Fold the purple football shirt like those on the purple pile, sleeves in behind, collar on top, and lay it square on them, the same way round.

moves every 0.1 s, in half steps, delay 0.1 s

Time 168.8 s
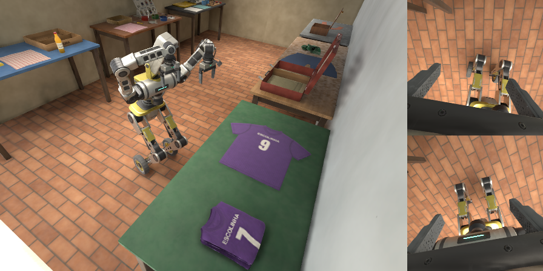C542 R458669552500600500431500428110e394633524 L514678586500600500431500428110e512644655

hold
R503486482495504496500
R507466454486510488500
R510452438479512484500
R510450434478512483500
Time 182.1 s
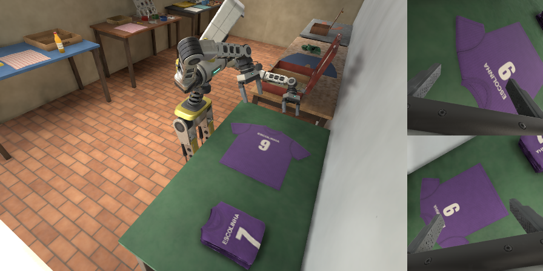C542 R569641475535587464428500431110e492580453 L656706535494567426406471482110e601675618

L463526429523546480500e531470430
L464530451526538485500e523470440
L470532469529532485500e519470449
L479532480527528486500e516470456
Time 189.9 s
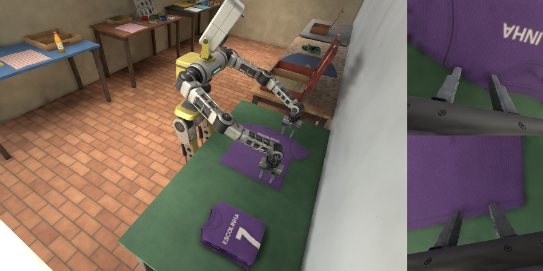C542 R597737426500600500586499449047e532660448 L654737521500600500414500551047e608660572

L501500502
R500504500 L501502502
R500506500 L500504500
R500506500 L499506498
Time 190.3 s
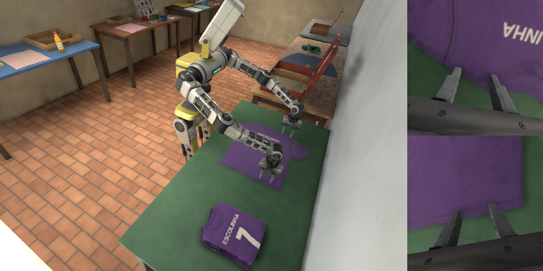C542 R597737426500600500586499449047e532660448 L654737521500600500414500551047e608660572

R500506500 L500506500
R500508500 L500506500
R500506500 L499508498
R500506500 L499508498
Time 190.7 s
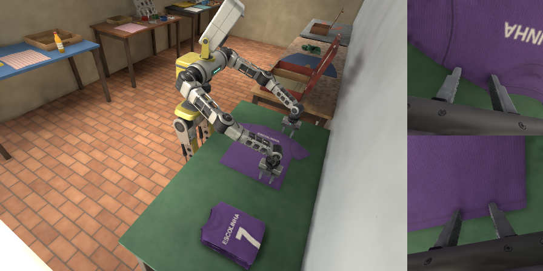C542 R597739426500600500586499449047e533661449 L654739521500600500414500551047e607661572

R500506500 L500506500
R500508500 L501506502
R500508500 L500506500
R500508500 L500506500
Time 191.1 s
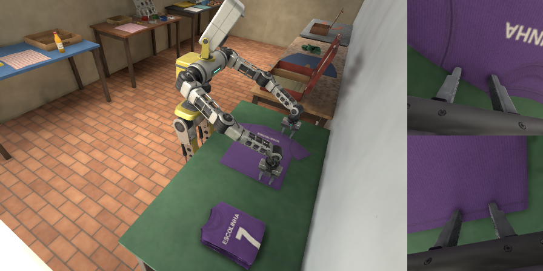C542 R597740426500600500586499449047e533661450 L654740521500600500414500551047e607662571

R500508500 L500506500
R500508500 L500506500
L500508500
hold
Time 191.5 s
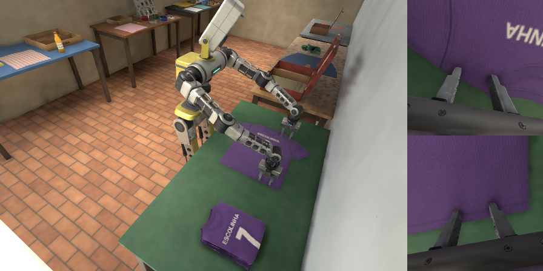C542 R597741426501600499586499449047e534662451 L654741521500600500414501551047e606662570

hold
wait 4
R500506500500500500490 L500508500500500500490
R500506500500500500490 L500508500500500500490
R500506500500500500490 L500508500500500500490
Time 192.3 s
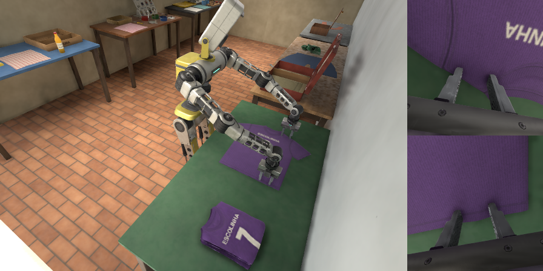C542 R597741426500600500586499449037e534662451 L654741521500600500414500551037e606662569

R500506500500500500490 L500508500500500500490
R500506500500500500490 L500506500502500499490
R500508500501500502490 L500506500502500499490
R500508500501500502490 L500508500500500500490
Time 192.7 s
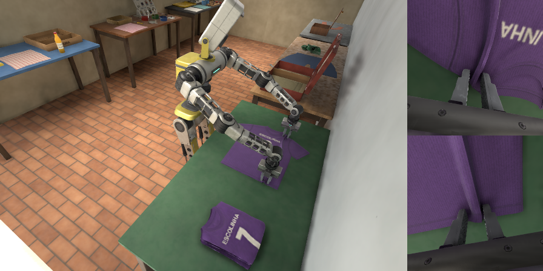C542 R597741426501600499586499449023e534662451 L654741521500600500414500551020e606662569

R500506500500500500491 L501508502500500500491
R500506500500500500493 L501508502500500500495
hold
R499508498 L501506502
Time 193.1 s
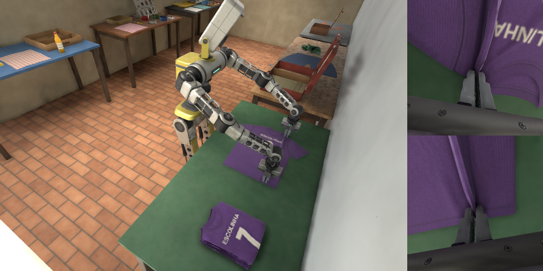C542 R597741426500600500586500449005e535662452 L654741521501600500414501551004e606662570

hold
hold
L500508500501500502490
hold
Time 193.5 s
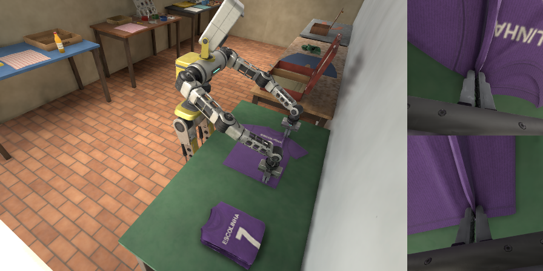C542 R597741426500600500586500449005e535662452 L654741521500600500414501551004e606662570

hold
hold
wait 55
R500494500499500498500 L501492502501500497500
R500478500 L502478503500500496500
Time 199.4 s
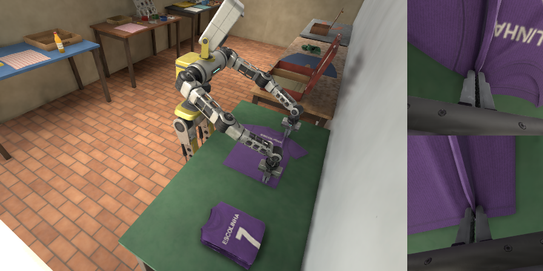C542 R597741426500600500586500449005e535662452 L654741521500600500414500551004e606663569

R503462501498500497500 L505462504497500495500
R504452502497500495500 L505452504497500495500
R505446501497500495500 L505446501497500495500
R505442501497502495500 L506442499497500495500
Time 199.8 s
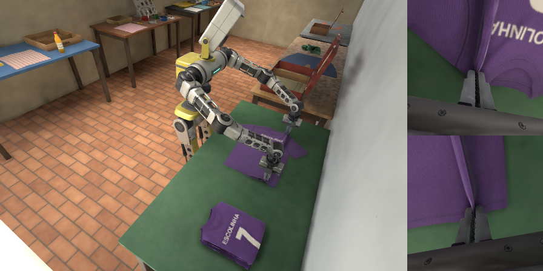C542 R598734426503600498586496449004e530658445 L654734521504600499414504551003e610659577

R507436500497502495500 L507436500497500495500
R505432501496500493500 L507434503496500493500
R507430503496498493500e483462480 L507430503496500493500e513462530
R507428503496500493500 L507426503496500493500e511462526
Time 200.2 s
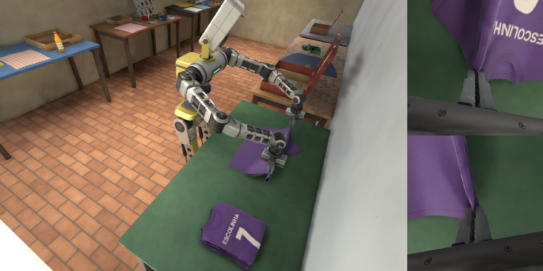C542 R599720427508600495585491449004e525652440 L656720521508600496415509551003e613653584

R508424502496500493500 L508424502496500493500e510462520
R508422502496500493500 L508424502496500493500
R508420502496500493500 L507422503496500493500
R507420500496500493500 L508420502496500493500
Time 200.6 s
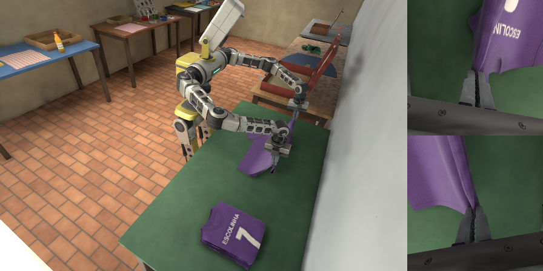C542 R601703427513599492585485449004e522644437 L657703522514599493415515551003e615644589

R508420502496500493500 L508420502495500491500
R509422504495500491500 L508420502495500491500
R508422502495500491500e496464498 L508420502496500493500
R508422502496500493500e498460501 L507422500496500493500
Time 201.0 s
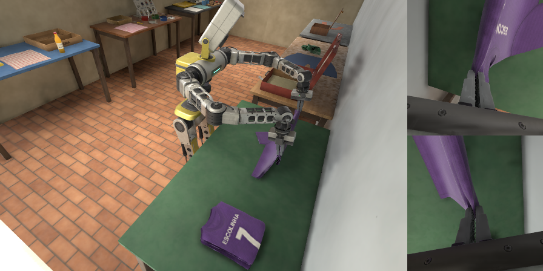C542 R603685428519598488584478450004e521637435 L659685523520597489416523550003e615637593

R508424502496500493500 L507424500495500491500
R508426502496500493500 L508426502496500493500
R507428503496500493500 L508428502496500493500e497464502
R505432501496500493500 L505432501496500493500
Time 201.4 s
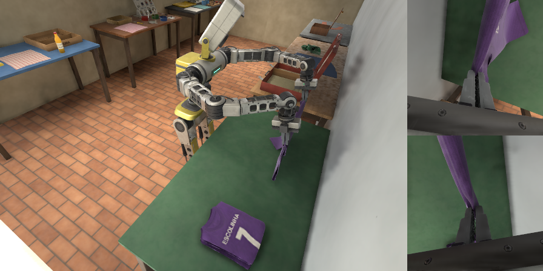C542 R605668428524596485582472451004e520629436 L661668523525596486418528549003e615630594

R505436501496500493500 L505436501496500493500
R508440502497500495500 L505440501496500493500
R507446503497500495500 L505446501497500495500
R505452501497500495500 L505452501497500495500
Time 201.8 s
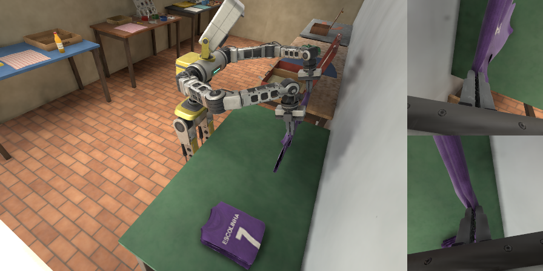C542 R606654429529594483581466451004e521623437 L662654523530594483419534548003e614624594

R504458500498500497500 L504458500
R503464501496500498500 L504464500498500497500
R503478501 L503478501
Re497490502
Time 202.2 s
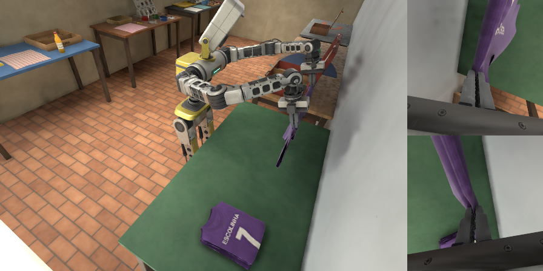C542 R607644429532593481580463452004e522619439 L663644523532593481420537548003e613620593

hold
hold
hold
hold
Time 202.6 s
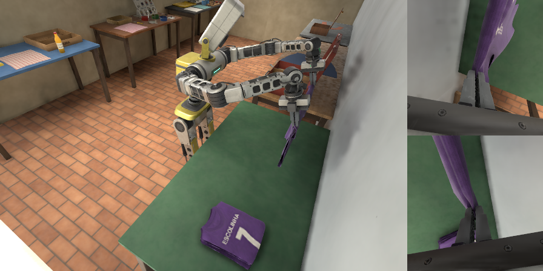C542 R607643429532593480580463452004e522618439 L663643523532593481420538548003e613619593

hold
hold
hold
hold
